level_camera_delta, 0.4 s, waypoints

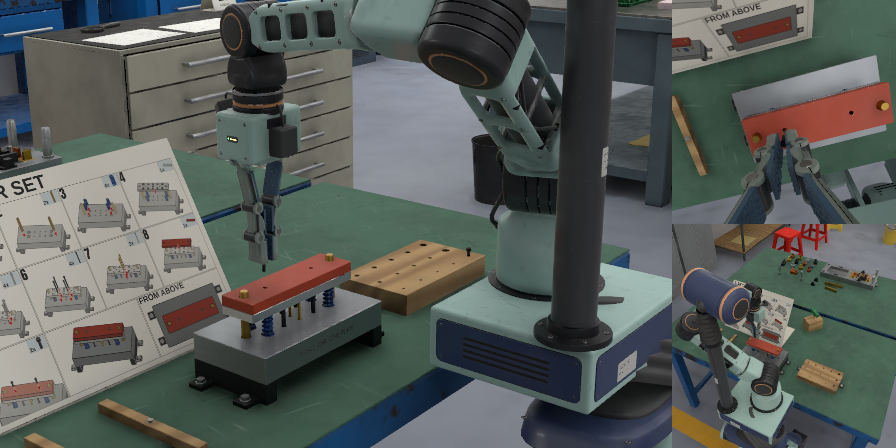R -101 484 1365, 0 100 1, 63 0 78, 7. Base. Camera 1484, 0 32 95, 100 1 0

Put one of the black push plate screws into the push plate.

R501519501500500500493 B500500500
